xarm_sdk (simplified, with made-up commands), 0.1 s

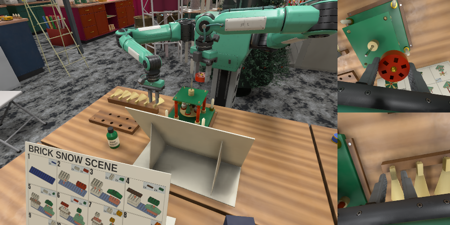R 543 -203 72, 6 0 -100, 13 -99 1, 28. L 527 56 262, 0 0 -100, 35 94 0, 54. Base. Camera 1243 337 606, -69 -44 -57, -52 85 -3
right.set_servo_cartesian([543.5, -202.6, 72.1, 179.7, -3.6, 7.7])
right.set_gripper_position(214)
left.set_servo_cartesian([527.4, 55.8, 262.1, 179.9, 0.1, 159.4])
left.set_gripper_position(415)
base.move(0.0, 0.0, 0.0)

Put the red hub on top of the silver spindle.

left.set_servo_cartesian([527.5, 54.3, 262.2, 179.9, 0.1, 159.5])
left.set_gripper_position(344)
base.move(0.0, 0.1, 0.0)
